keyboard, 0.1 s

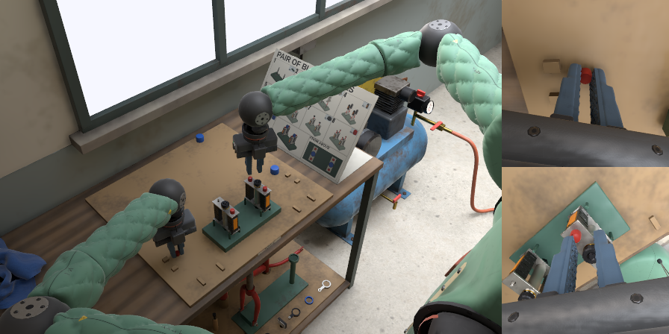R 1 887 990, -3 100 5, 96 1 30, 19. L -209 1019 807, 0 100 0, 88 0 48, 11. Camera 1050, -1 66 75, 100 1 0

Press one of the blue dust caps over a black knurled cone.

R> a12 f4 w22 i2 q1 j1 z20 L> d7 r15 w7 x11
